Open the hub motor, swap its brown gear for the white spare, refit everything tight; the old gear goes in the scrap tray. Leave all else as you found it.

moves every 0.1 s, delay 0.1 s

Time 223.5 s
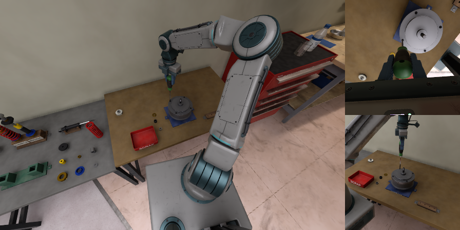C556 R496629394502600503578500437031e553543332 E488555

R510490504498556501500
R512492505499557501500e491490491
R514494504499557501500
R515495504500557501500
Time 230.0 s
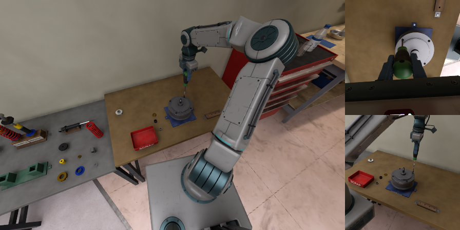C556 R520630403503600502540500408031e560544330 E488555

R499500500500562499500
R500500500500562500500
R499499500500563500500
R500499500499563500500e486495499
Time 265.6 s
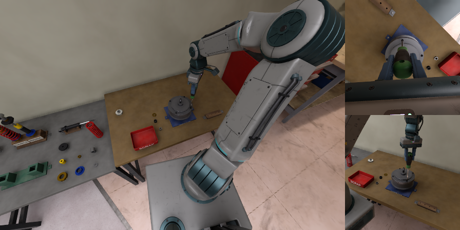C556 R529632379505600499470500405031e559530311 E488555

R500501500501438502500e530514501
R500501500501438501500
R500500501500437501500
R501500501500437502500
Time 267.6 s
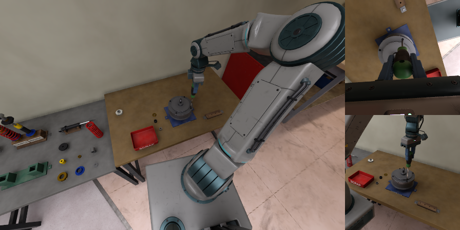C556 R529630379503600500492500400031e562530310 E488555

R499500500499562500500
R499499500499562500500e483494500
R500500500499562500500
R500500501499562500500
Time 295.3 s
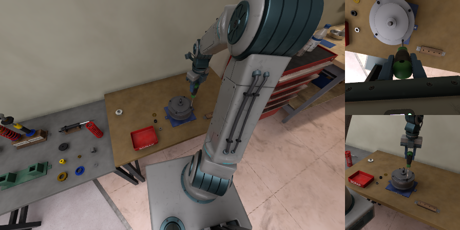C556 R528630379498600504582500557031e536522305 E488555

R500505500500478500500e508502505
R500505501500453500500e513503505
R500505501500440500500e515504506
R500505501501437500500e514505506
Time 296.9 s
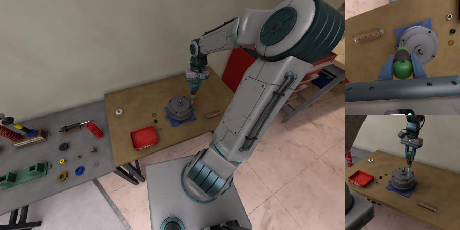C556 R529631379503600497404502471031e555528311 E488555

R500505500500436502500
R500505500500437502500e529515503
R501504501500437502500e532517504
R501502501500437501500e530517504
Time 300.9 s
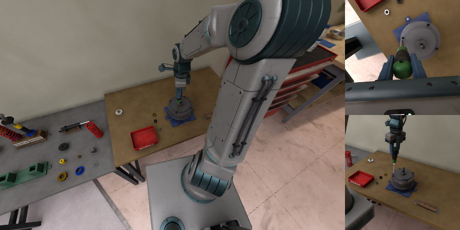C556 R507629369496600500500500600031e536521302 E488555

R493504502500487500500
R494505502500484500500
R497505501500484500500
R500505500500490500500
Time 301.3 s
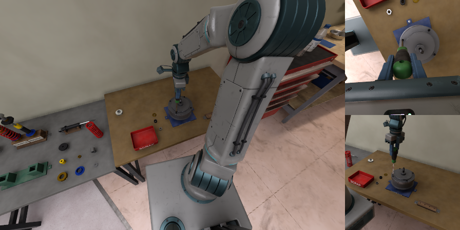C556 R505631369496600499485500599031e536522304 E488555

R500506500500492500500
R501504500500476500500
R499503499500454500500e513505508
R500502499500442501500
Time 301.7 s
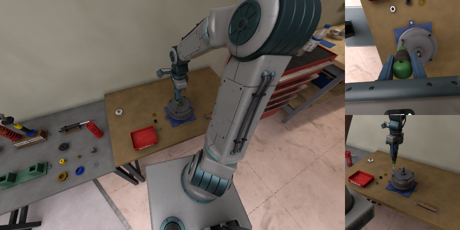C556 R505632370497600499464500593031e537523306 E488555

R500502499500439501500
R500502499500439501500e517507509
R500502499500439500500
R501502500500439501500e521509510
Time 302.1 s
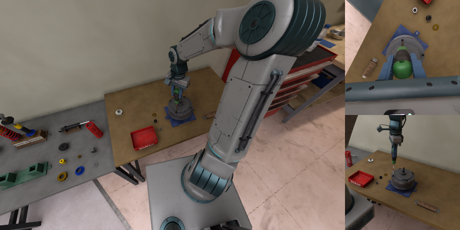C556 R505632369499600497406501535031e543525309 E488555

R501502500500439501500
R501502500500439501500e523511510
R501502500500439501500
R501502500500439501500e526514511
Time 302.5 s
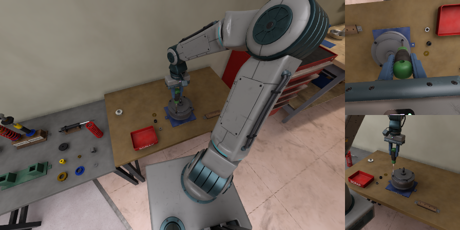C556 R505632369502600497413501451031e551528313 E488555

R501502500500439501500
R501502500500439501500e529517512
R501502500500439501500
R501502500500439501500e530522512
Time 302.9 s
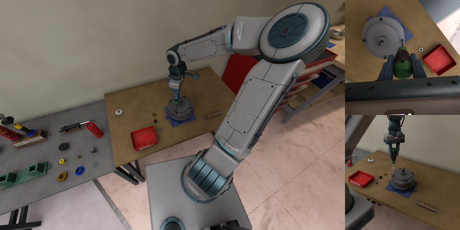C556 R506632369504600500481500402031e561534317 E488555

R501502500500439501500
R501502500500439501500e530528513
R501502500500439501500
R501502500500440501500
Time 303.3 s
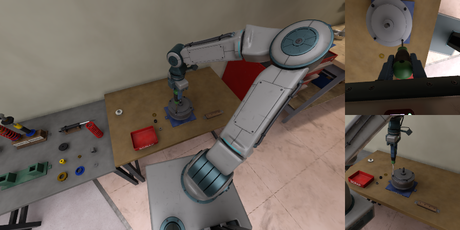C556 R506632370503600503563500422031e572543321 E488555

R501502500500439500500e525532514
R501502500500439500500
R501502500500443500500
R502502500500463500500
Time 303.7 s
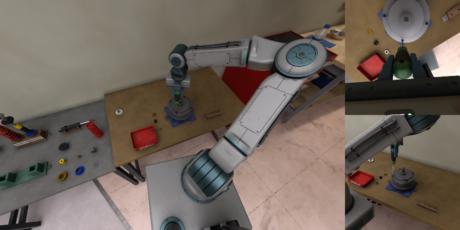C556 R506632370500600504600500497031e582555326 E488555

hold
hold
R501502500499500499500
hold
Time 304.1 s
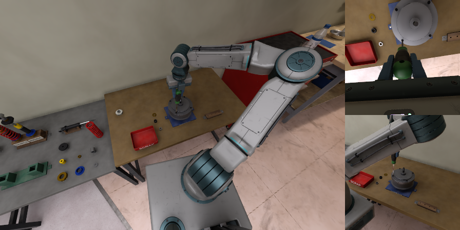C556 R506632370498600504596500529031e585560328 E488555

hold
R500496499499525499500e493488496
R499492500499550499500e484473490
R499493500499562499500e478466487
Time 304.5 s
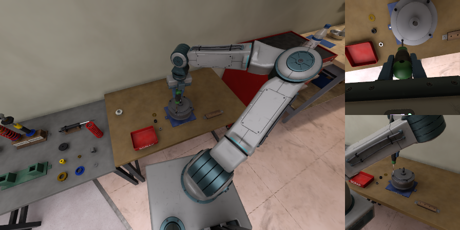C556 R506632370499600504598501518031e584558327 E488555

R499498499499562499500e476467486
R500500499499562500500
R500499499499562500500
R499499499499562500500e473474487
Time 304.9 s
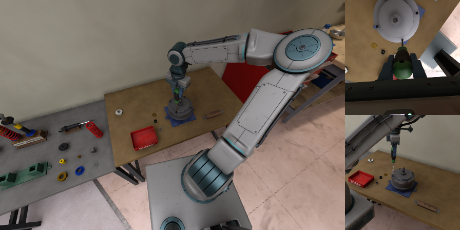C556 R506631370502600503576500435031e574545322 E488555

R499500499499562499500
R500500500499563499500e473479489
R499499500500563499500
R499499500500562500500
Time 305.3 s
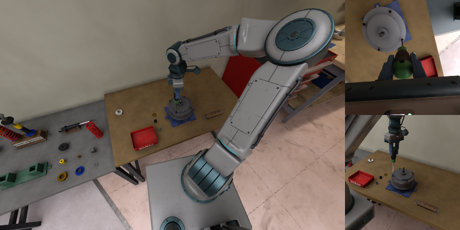C556 R506631369504600500497500400031e563535316 E488555

R499500500499562500500e476486489
R500500500499562500500
R500500500499562500500e480490491
R499499500500562500500
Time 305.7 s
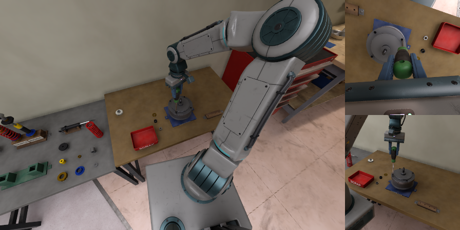C556 R505631369502600497420500440031e552528312 E488555

R500500500499562500500
R500500500499562500500e483493492
R500500500499562500500
R500500500500563500500
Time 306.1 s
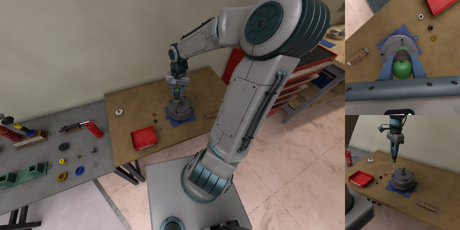C556 R505631369499600496403500524031e544525308 E488555

R500500500500563499500e486494492
R500501500499562499500
R500503500499558500500
R500504500500537500500
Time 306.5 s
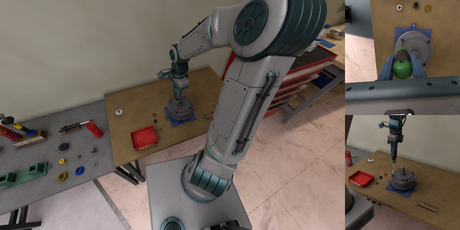C556 R505631369497600498459500591031e538523306 E488555

R500505500501511500500
R500504500500479500500
R500502500500454500500e513505509
R500502500500441500500
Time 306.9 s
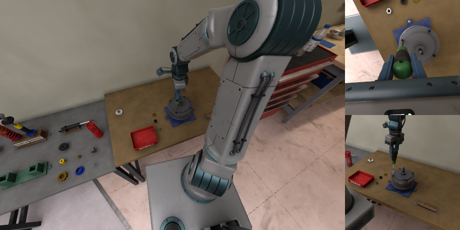C556 R505632369497600500479500598031e536522306 E488555

R501502500500439501500
R501502500500439501500
R500502500500439500500e518508509
R500502500501438500500
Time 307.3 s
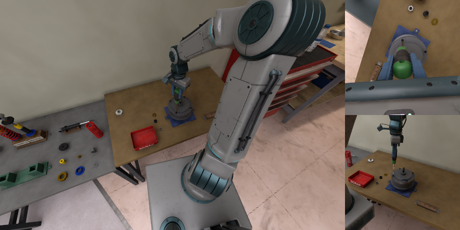C556 R505632369498600497413500550031e542525309 E488555

R501502500501438501500
R501502500500439501500e522510510
R500502500500439501500
R501502500500438501500e525513511
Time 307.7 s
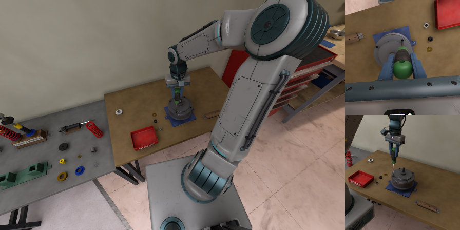C556 R505632369502600497406501466031e550528312 E488555

R501502500501438501500
R501502500501439501500e528517512
R500502501500439501500
R501502501500438501500
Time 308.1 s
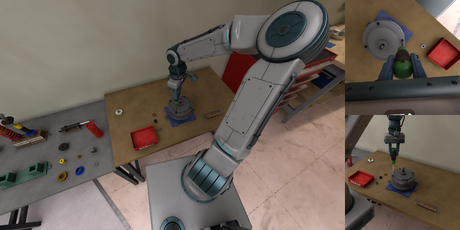C556 R506632369504600499464501407031e559533316 E488555

R501502501500438501500e529523512
R501502500501439501500
R500502501500439501500e529528514
R501502501500439501500
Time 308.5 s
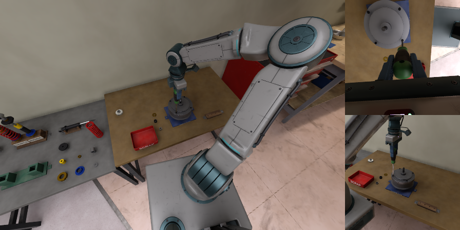C556 R506632370504600502548500412031e570541321 E488555

R501502501500438501500
R501502501500439501500e525534514
R500502501500439501500
R501502501500439501500
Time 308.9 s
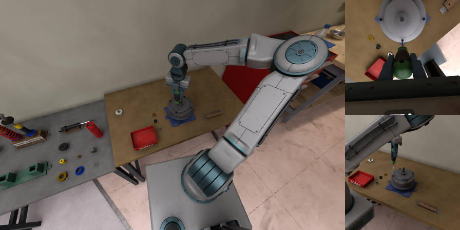C556 R506632370501600504598500479031e580553326 E488555

R501502501501438501500e518534513
R501502500501439501500
R500502501500443500500e511532513
R500502501500463500500
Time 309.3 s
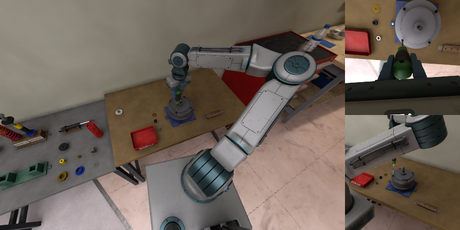C556 R506632370498600503579500561031e587566331 E488555

R501502501500484500500
R501502500
hold
R501501500500504500500
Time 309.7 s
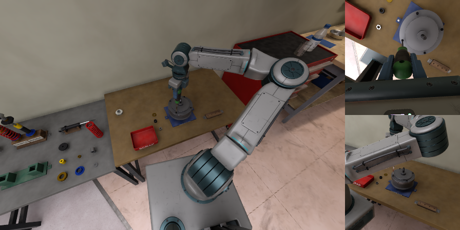C556 R506632370497600502555500583031e588571333 E488555

R501496500500524500500
R500492500499546500500e492474490
R500492500499558499500e488468488
R499497500499560499500e485468488
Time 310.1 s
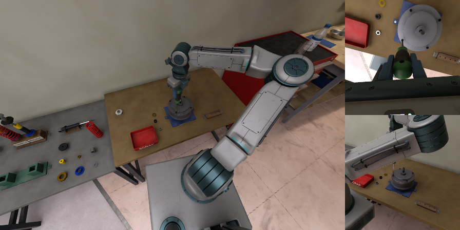C556 R506631370497600503579500561031e587565331 E488555

R500501500499560499500
R500500499500560500500
R500499499500560500500e480469486
R501499499499561500500
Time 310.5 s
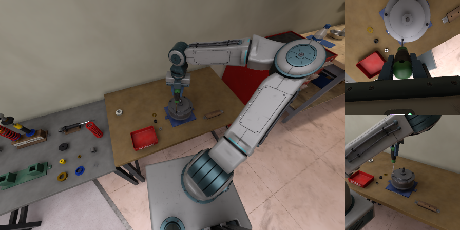C556 R506631370501600504598500480031e580552325 E488555

R500499500499561500500
R499500499499560499500e474475487
R499499499499560499500
R500500500499560500500
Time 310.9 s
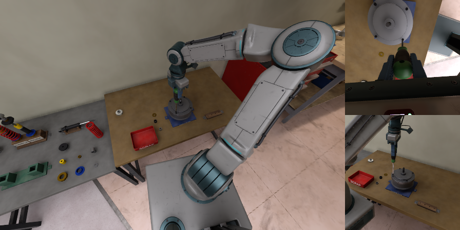C556 R506630370503600502548500412031e570540320 E488555

R500499500500561500500e474480488
R500500499500560500500
R500500499499560500500
R499500500499560500500e476487491
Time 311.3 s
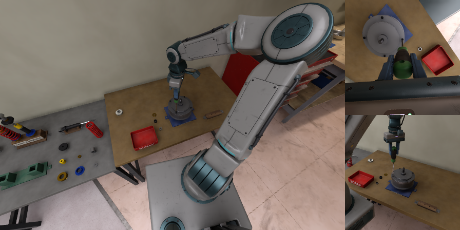C556 R506630369503600499464500407031e559532315 E488555

R499499500499560499500
R500499500499560500500
R499499500499560500500e482492492
R500500500499560500500
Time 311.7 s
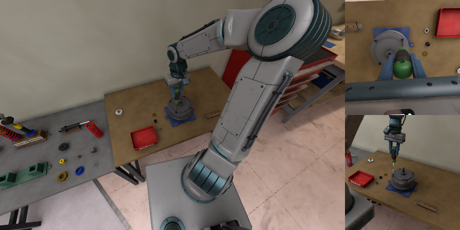C556 R505630369501600497406500466031e549527310 E488555

R500500500499560500500
R500500500500561500500e484493492
R499500500500561499500
R500500500499560500500
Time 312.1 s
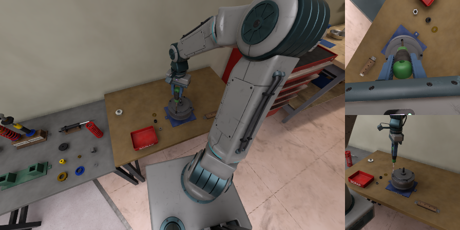C556 R505630369498600497414500550031e542524307 E488555

R500500501499560500500
R501500500500560500500e489497493
R500499500500560499500
R500500499500560500500
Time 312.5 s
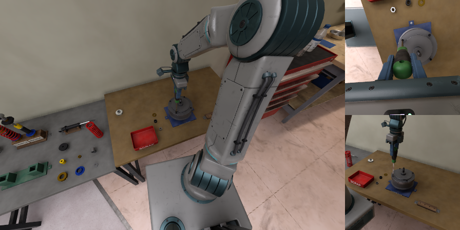C556 R505631369496600499482500598031e537522304 E488555

R499501499500560500500
R500503499499557500500
R501504500499536500500
R501506501500510500500
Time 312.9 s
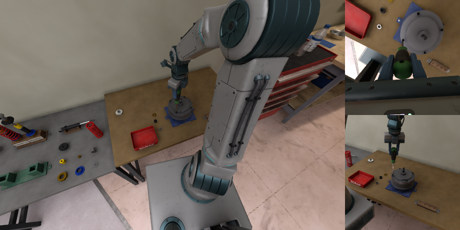C556 R505631369497600502562500579031e532521302 E488555

R501505501501478500500e508503506
R500505501501454500500
R501505501501441500500
R500505501501438500500
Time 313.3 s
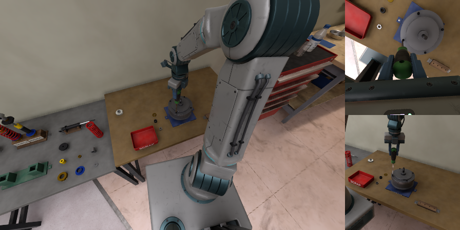C556 R505631369496600501546500589031e534521303 E488555

R500505501501438500500e514505509
R500505501501438500500e516506510
R501505501502438500500e517506509
R501505501502437500500
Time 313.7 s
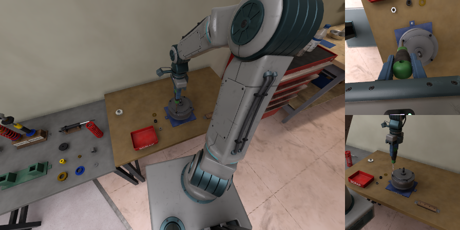C556 R505631369497600497462501592031e539523306 E488555

R501505501502437500500
R501505501502438501500
R501505501502438501500e520508510
R501505501502437501500e522510511
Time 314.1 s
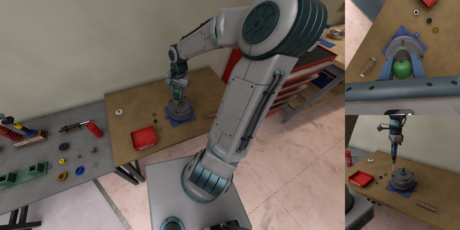C556 R505631369499600496405501530031e545525310 E488555

R501505502501437501500e523511511
R501504502502438501500e523512510
R500504501502438501500e524513510
R500504501502437501500e525515511
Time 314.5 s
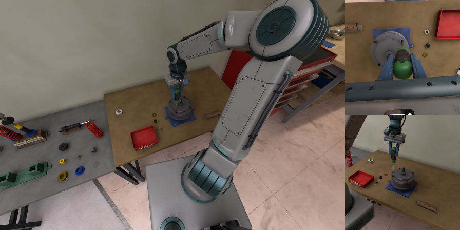C556 R505631369503600496416500446031e553529314 E488555

R500504501501437501500
R501504502501438502500
R501504502500438502500e530523513
R500504501501437502500e532526514
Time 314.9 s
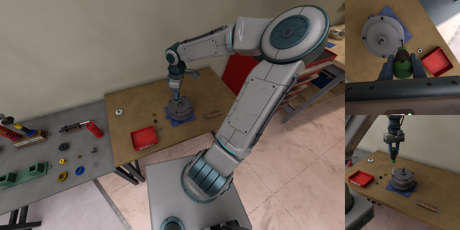C556 R506632369505600499487500401031e562535318 E488555

R500504501501437502500e531528514
R500504501500438502500e530529514
R500504501500438502500e528532514
R500504501500438502500e527534514
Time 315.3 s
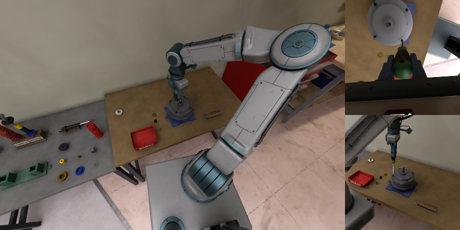C556 R506632370504600503568499426031e573545323 E488555

R500504501500437502500e525536514
R500504501499437502500e523536514
R500504501499438502500e520536514
R500504501500438502500e518536513
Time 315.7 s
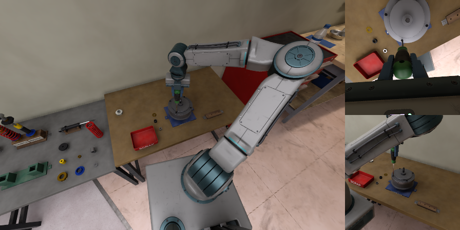C556 R506631370501600505600499505031e582557328 E488555

R500502501500438501500e514534513
R500502501500442501500
R501502501500463500500
R501502500500485501500
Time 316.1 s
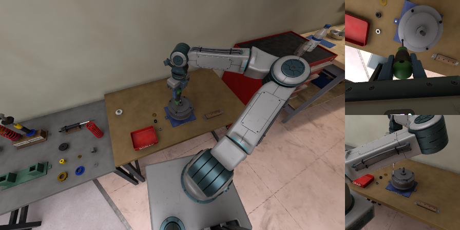C556 R506632370498600502562500579031e588570333 E488555

hold
hold
R500497501500524500500e497489495
R500492500499548499500
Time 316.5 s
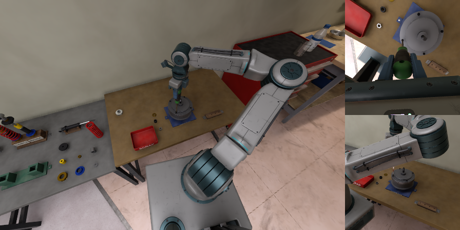C556 R506632370497600502551500586031e588572334 E488555

R500492500499560499500
R500497499500560500500e488468486
R501500500500560500500
R501500500500560500500
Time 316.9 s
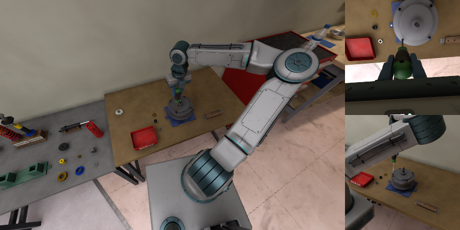C556 R506630370499600503596500528031e585560329 E488555

R500499499499561499500e480470487
R499499499499561499500
R500499500499560500500
R500499499500560500500e476473487
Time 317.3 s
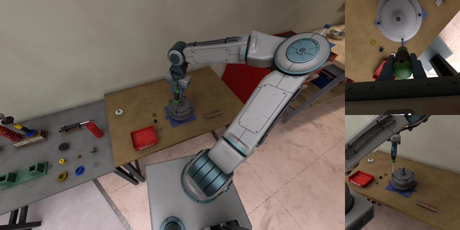C556 R506630370502600503583500445031e576547323 E488555

R500500498499560500500
R500500499499560500500
R500500500499561500500
R499499500500561499500e473482489
